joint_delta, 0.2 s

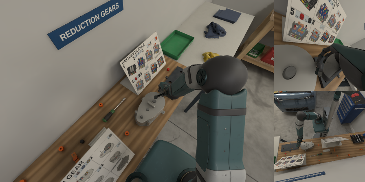R joints -41 44 118 -20 0, 450 353 76, 2 1 -100, 76 65 2, 0, tips 13 35 107, 22 55 109, 7 44 72. Torso joints 765. Base. Head 38 59. Camera -7 215 841, 40 32 -86, 62 -79 0

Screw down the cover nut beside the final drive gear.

R500501500499500501t506504498i499495497m500500500
